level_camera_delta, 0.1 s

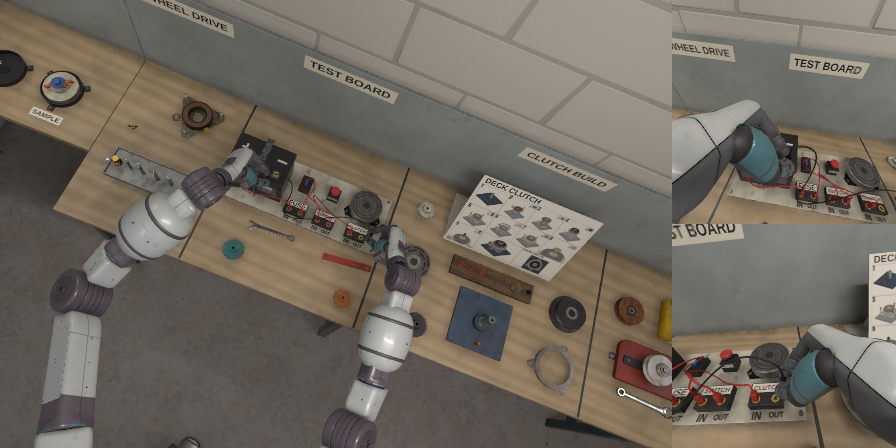R 345 1480 443, -47 81 35, 59 -1 81, 0, tips 22 45 153, 25 71 155, 9 56 78. L -16 1286 549, 58 81 -1, 3 -4 -100, 0, tips 23 -42 153, 26 -69 155, 9 -56 78. Base. Camera 1585, 14 94 30, 99 -15 0

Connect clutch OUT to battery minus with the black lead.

R496504501t503517495i502483494m500500500 Lt503484495i502517494m500500500 B500500500
